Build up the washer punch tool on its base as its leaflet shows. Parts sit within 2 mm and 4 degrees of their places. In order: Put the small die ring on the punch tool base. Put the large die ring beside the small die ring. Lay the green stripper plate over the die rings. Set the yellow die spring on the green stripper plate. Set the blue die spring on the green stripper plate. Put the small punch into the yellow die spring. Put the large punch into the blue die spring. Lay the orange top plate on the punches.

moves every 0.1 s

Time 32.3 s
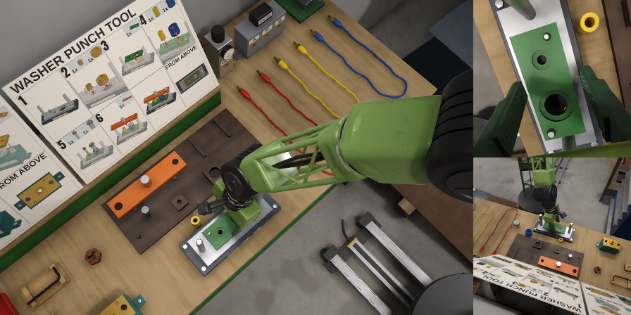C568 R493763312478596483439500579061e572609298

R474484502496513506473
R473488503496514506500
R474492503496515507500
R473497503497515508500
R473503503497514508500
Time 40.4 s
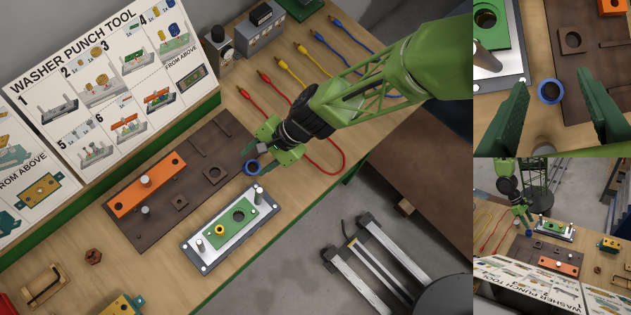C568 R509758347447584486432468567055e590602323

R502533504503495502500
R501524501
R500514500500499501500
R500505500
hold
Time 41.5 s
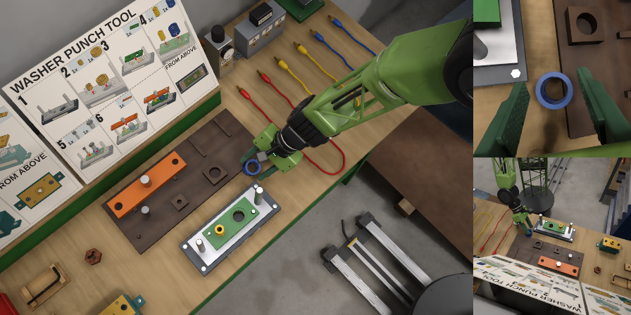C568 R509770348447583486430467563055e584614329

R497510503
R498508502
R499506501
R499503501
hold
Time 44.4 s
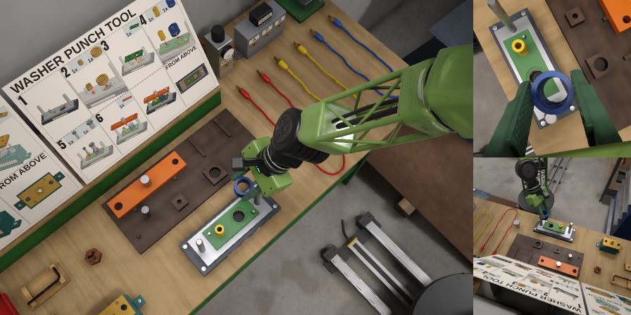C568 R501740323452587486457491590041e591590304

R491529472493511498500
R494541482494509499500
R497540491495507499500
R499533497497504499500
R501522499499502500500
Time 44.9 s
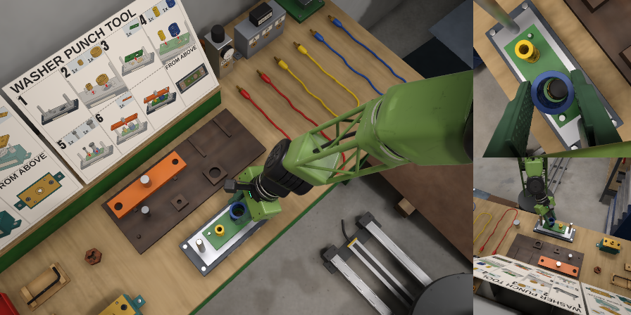C568 R499759316453587485470500595041e579602303

R501513500
R501506500
R500502500
hold
hold
R500501500
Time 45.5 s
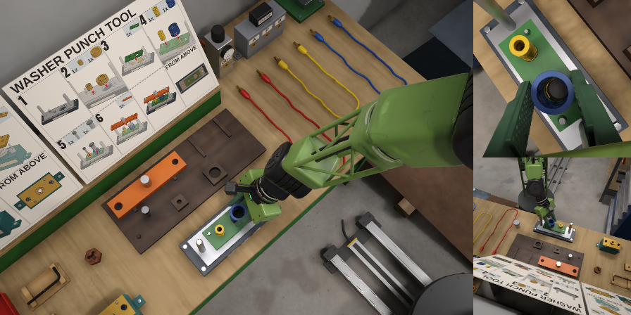C568 R499762316452587485470500595041e578604303

R500503500
R500503500
R500503500
R500503500
R500503500
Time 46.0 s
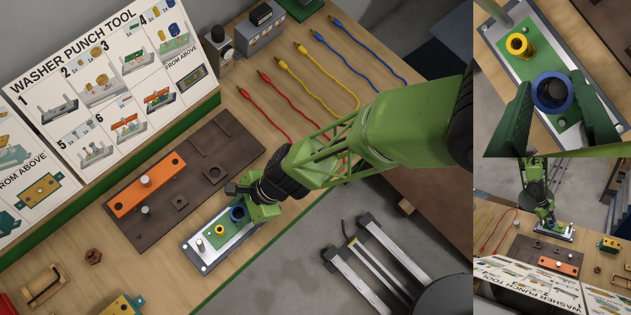C568 R499764316452587485470500595041e577606304

hold
hold
R500501500500500500510
R500501500500500500506
hold
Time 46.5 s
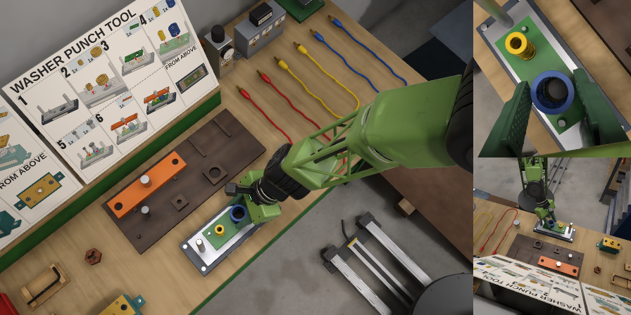C568 R499764316452587485470500595047e577606304

hold
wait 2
R500495500
R500488500
R498477500500501501500
R493470500
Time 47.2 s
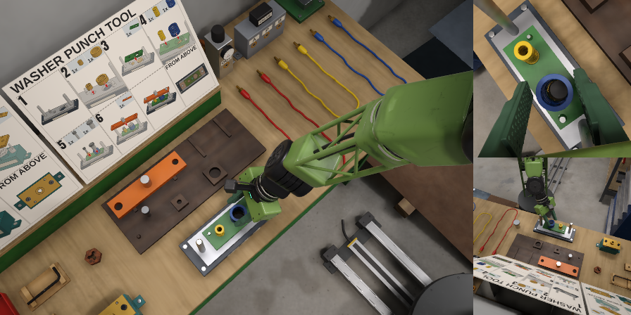C568 R498759316452586485471500596047e579602303

R480472501499502503500
R465479502498503505486
R455489503498504507500
R450496503498505509500
R448501503498506510500
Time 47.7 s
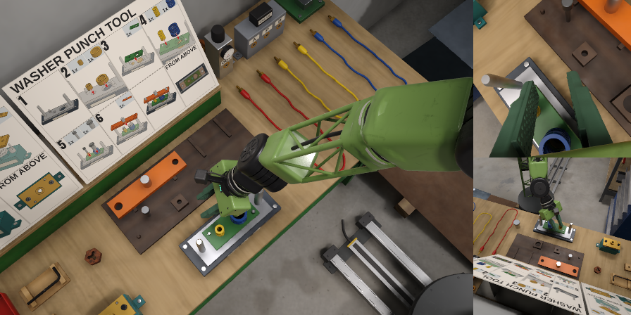C568 R476749317441580486478500597033e577603300

R449505504498506510500
R450506505498506510500
R450508505499506510500
R452510503499505510500
R456511503499505508500
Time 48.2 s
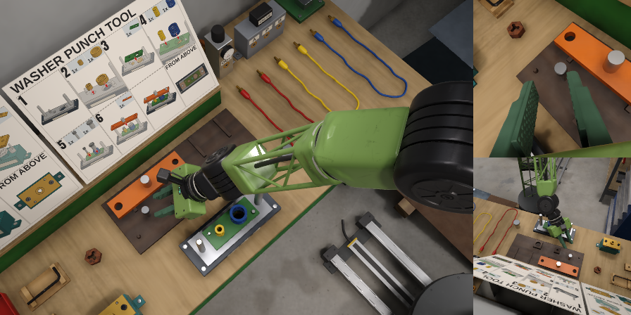C568 R452753319428569490487500599033e565619299

R465512504500504506500
R474512502500502504500
R485511502500501503500
R494509501
hold
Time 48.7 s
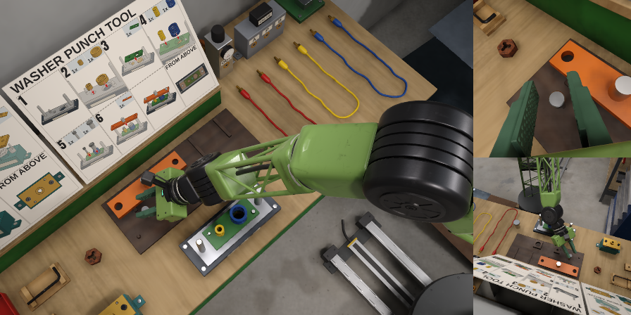C568 R440759320424564493490500600033e559630299

R500502500
R500501500
hold
hold
R500504500
R500508500
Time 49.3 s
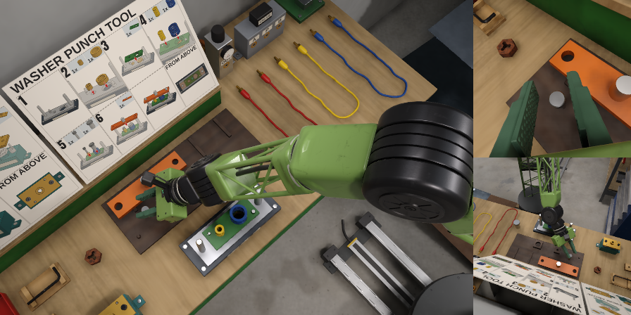C568 R440760320424564493491500600033e559631299

R500511500500501500500
R501511500
R500510500
R500507500
R500504500
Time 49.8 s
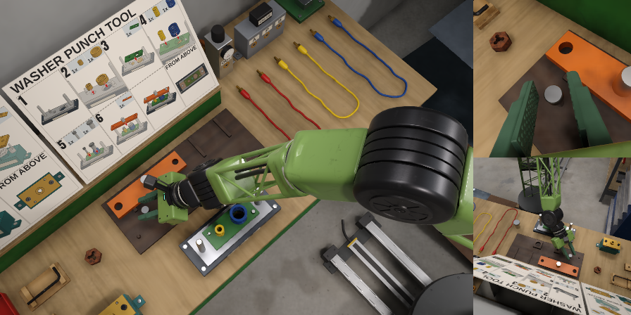C568 R440765320424564493491500600033e557635300

R500502500
hold
R500501500500500500467
hold
hold
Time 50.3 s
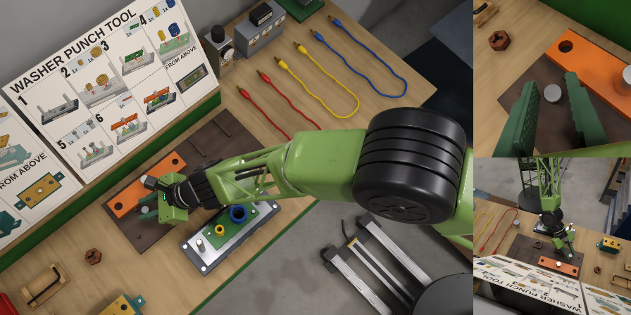C568 R440766320424564493491500600030e557635300

hold
hold
hold
hold
hold
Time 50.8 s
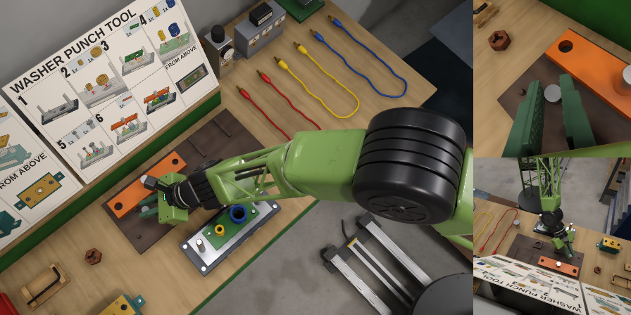C568 R440766320424564493491500600019e557635300

R500494500
R501487499
R507480498
R515476496
R527475492
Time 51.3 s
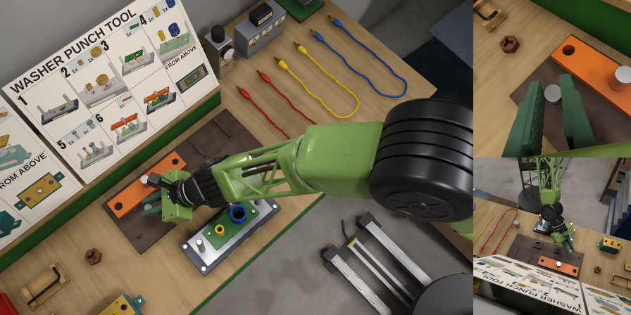C568 R445757319423564494492500600019e560628299

R536477489500500499500
R541479488
R544481487
R545482487
R544483487500499499500
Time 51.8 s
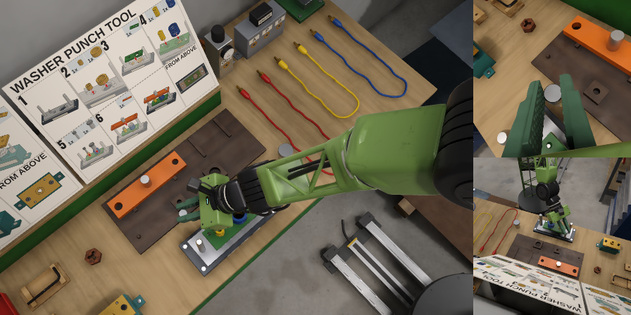C568 R468745312424564494492500600019e572608295

R543486488
R540490489
R532498491
R523505493
R512510496
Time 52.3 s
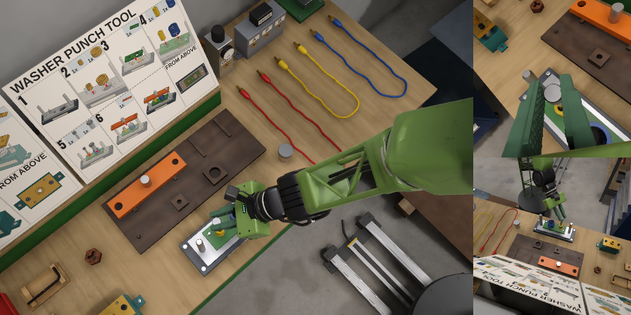C568 R485743307424565493491500600019e579598294

R504509499
R501506500
hold
R500500500
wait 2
R500501500
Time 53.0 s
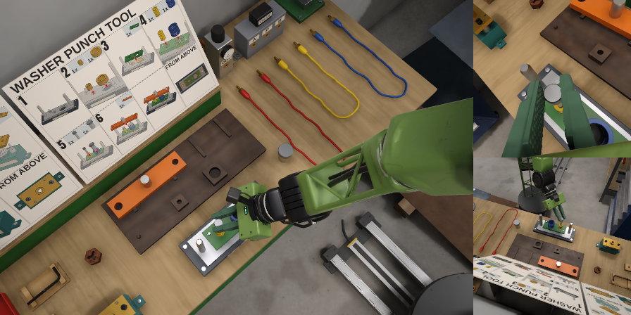C568 R486746306424565493491500600019e578599294

R500503500
R500504500
R500504500
R500506500
R500510501
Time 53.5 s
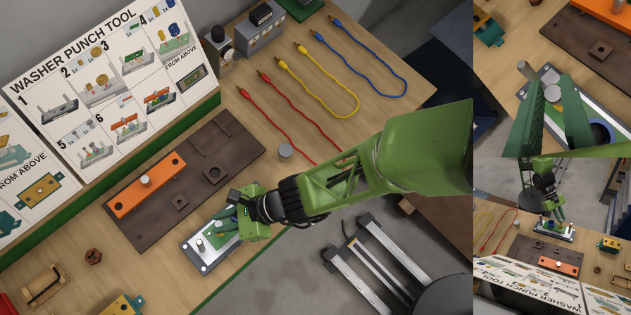C568 R486749306424565493491500600019e577601295

R500512501
R500513500
R500513499
R500512500
R500508500
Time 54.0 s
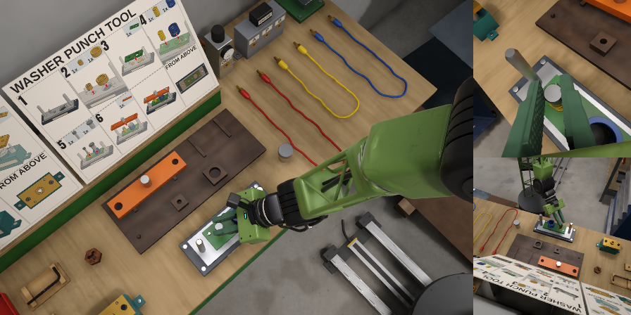C568 R486755307424565493491500600019e573606296

R500505500
R500505500
R500506500
R500505500
R500503500
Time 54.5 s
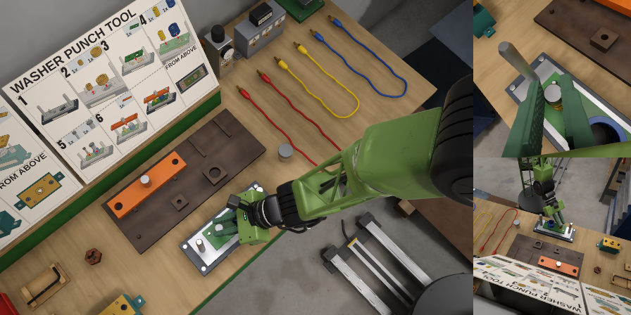C568 R486758307424565493491500600019e572609297

hold
hold
R500501500500500500510
R500501500500500500506
hold
hold
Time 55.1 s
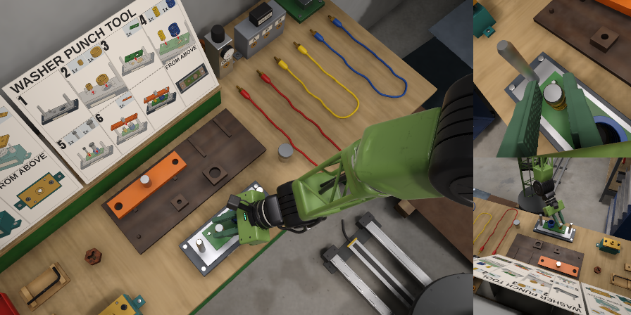C568 R486758307424565493491500600025e571609297

hold
hold
R500494500
R502487500
R510478502
R519472506500501500500
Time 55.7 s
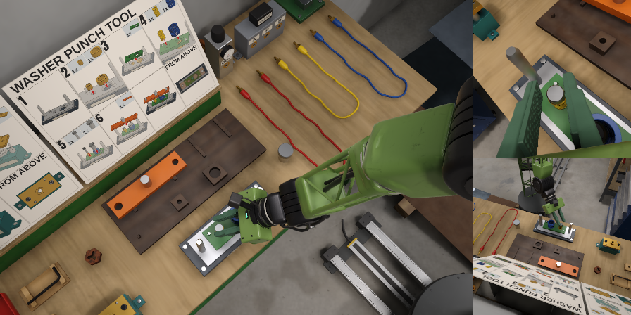C568 R488753307424565493491500600025e575604296

R528469513500503499500
R533473519500503499500
R534481527500503499500
R534490534500504498500
R532499538500505498500
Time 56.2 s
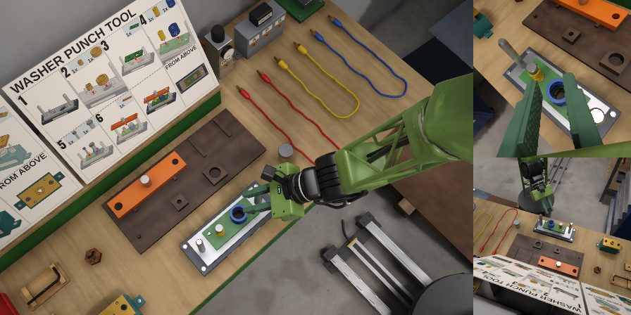C568 R505741319425566498497500600025e589591303

R529506540500505499528
R527512542500505499500
R525515542500505498500
R523518542500504498500
R522520542500504498500
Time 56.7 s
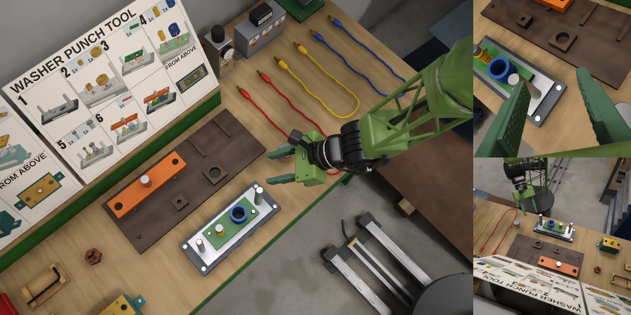C568 R520747342427568505506500600053e596594319

R520522541500504499500
R517521537500503499500
R513521529500502499500
R510519521500502500500
R506515512
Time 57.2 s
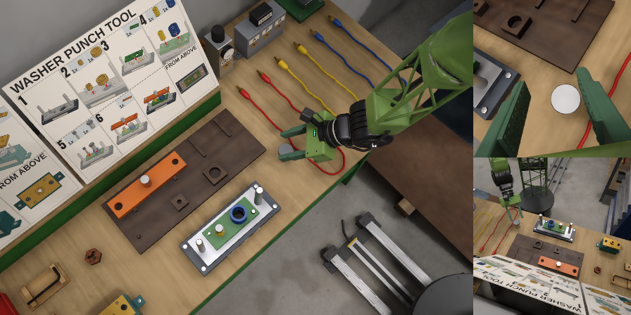C568 R528759360428569508511500599053e598603335

R503511505
hold
hold
hold
hold
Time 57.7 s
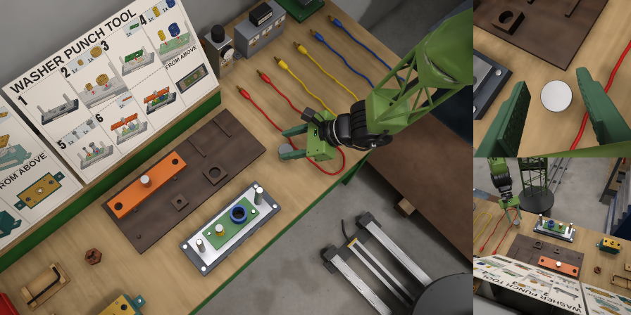C568 R529761361428569508512500599053e597606337

R500504500500500499500
R500508500
R500511499
R500512499
R500510500
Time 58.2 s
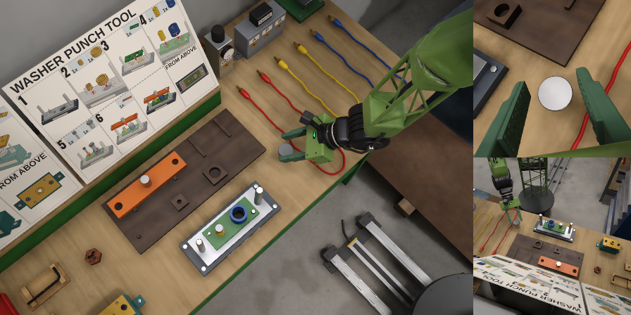C568 R529766361429570508512500599053e595609338

R500507500
R500504500
hold
R500501500
R500501500500500500460
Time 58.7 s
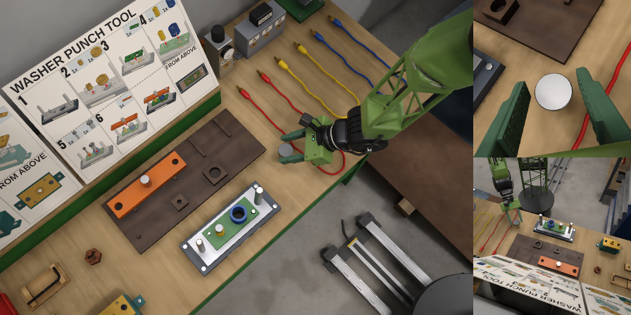C568 R529768361429570508512500599053e594611339

R500501500500500500460
R500500500500500500460
R500499500500500500460
R500499500500500500490
R500499500500500500490
R500499500500500500490
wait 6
R501499500
hold
hold
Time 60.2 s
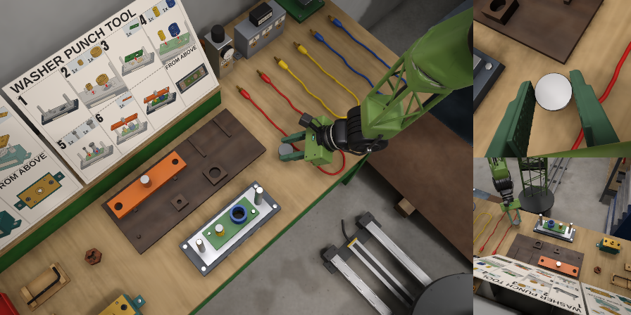C568 R529768361429570508512500599039e594611339

hold
R500493500
R500486500
R500474499
R499464497500499500500
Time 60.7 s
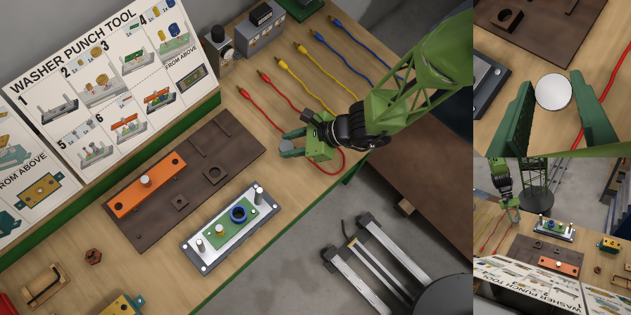C568 R529760361429570508512500599039e597606337

R495457491500497500500
R490455485500495500500
R484459477500494500500
R481465472500493500500
R477472467500493500500
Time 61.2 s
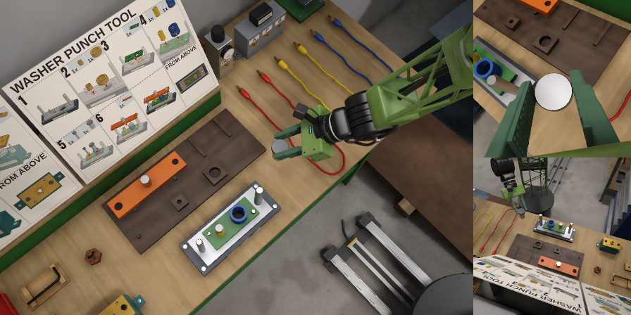C568 R521739349429570501501500600039e603589323

R475477463500493500500
R473482461500492501500
R473487460500492500500
R472492460500493500500
R472497459500493500500
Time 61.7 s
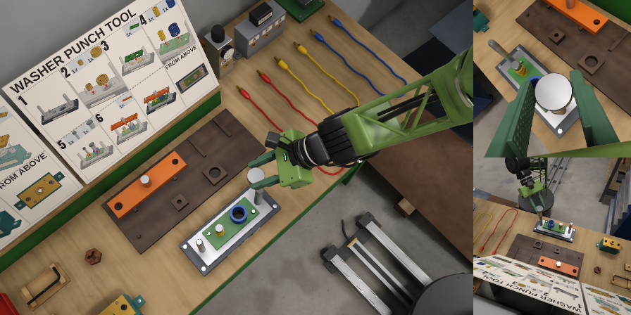C568 R506732327430571491487500599039e599585308

R475509464500494500500
R480520471500495501500
R488526482500497501500
R494525491500498500500
R499518497
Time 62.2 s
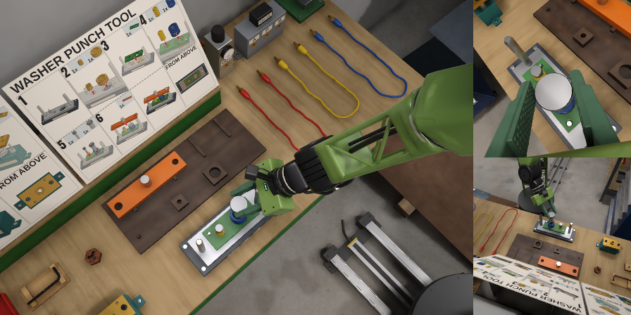C568 R498743316430571486480500598039e587593303

R500511500
R501504500
hold
hold
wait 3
R500500501
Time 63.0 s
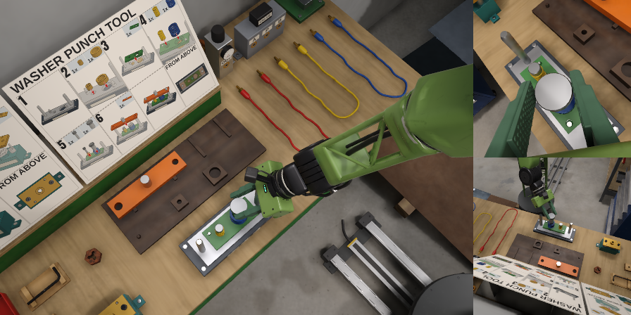C568 R498745316430571486480500598039e586595304

hold
hold
hold
R500500500
R500502500
R500503500
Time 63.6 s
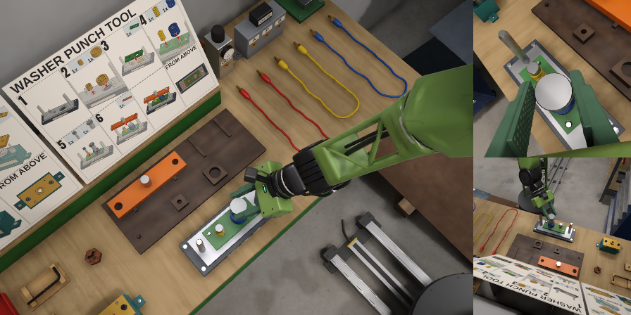C568 R498746316430571486480500598039e585596304

R501504500
R501506500
R500509500
R500511500
R500513500
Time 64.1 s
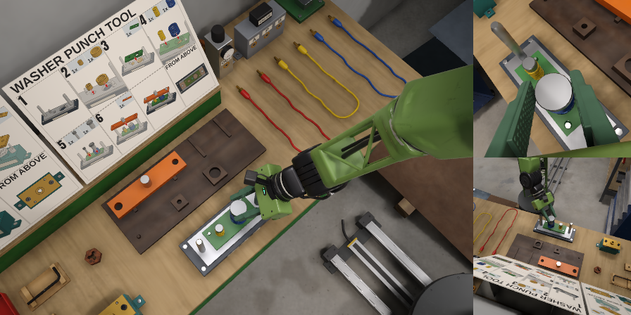C568 R498751316430571486480500598039e583599305

R501512500
R501510500
R501507500
R500506500
R500505500
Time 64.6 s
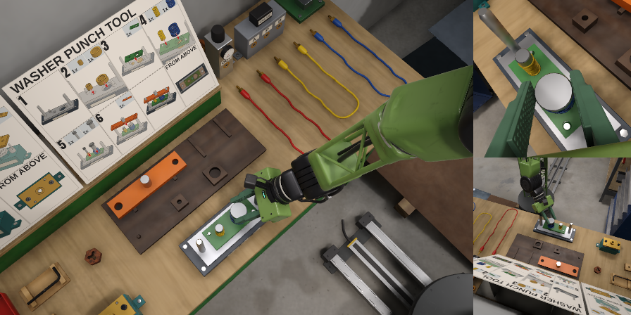C568 R498756316430571486480500598039e580604307

R500504500
R500503500
R500502500
hold
hold
